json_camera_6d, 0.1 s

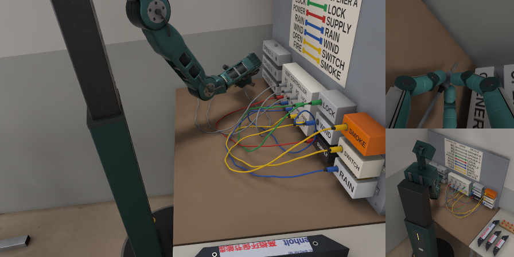R 268 -240 1386, 34 1 94, 83 -47 -30, 11, tips 0 -16 153, 9 5 150, -14 8 152. Base. Camera 605, -11 -85 -52
{"arm": {"position": [0.268, -0.240, 1.386], "rotation": [-0.435, -0.885, 0.165, 0.833, -0.465, -0.300], "gripper": 0.011, "thumb": [0.000, -0.016, 0.153], "index": [0.009, 0.005, 0.150], "middle": [-0.014, 0.008, 0.152]}, "base": [0.000, 0.000, 0.000]}

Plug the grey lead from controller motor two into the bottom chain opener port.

{"arm": {"position": [0.268, -0.238, 1.370], "rotation": [-0.340, -0.913, 0.224, 0.809, -0.405, -0.426], "gripper": 0.000, "thumb": [0.000, -0.011, 0.151], "index": [0.009, 0.005, 0.150], "middle": [-0.009, 0.005, 0.150]}, "base": [0.000, 0.000, 0.000]}
